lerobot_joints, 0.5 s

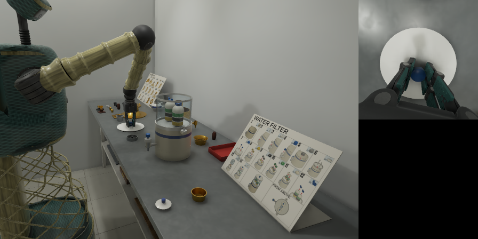R joints 119 12 47 117 -76 -47 3, 583 52 30, 0 0 -100, 100 -9 0, 26. Torso joints 551. Base. Camera 84 -1402 557, 50 81 -31, 86 -51 4
{"j1.pos": 118.6, "j2.pos": 12.0, "j3.pos": 46.8, "j4.pos": 116.6, "j5.pos": -75.5, "j6.pos": -47.0, "j7.pos": 3.1, "grip.pos": 24, "t1.pos": 550.7, "forward.pos": 0.0, "left.pos": 0.0, "turn_left.pos": 0.0}

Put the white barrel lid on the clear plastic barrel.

{"j1.pos": 122.4, "j2.pos": 14.8, "j3.pos": 50.1, "j4.pos": 117.6, "j5.pos": -70.7, "j6.pos": -51.1, "j7.pos": 0.0, "grip.pos": 0, "t1.pos": 551.4, "forward.pos": 0.0, "left.pos": 0.0, "turn_left.pos": 0.0}
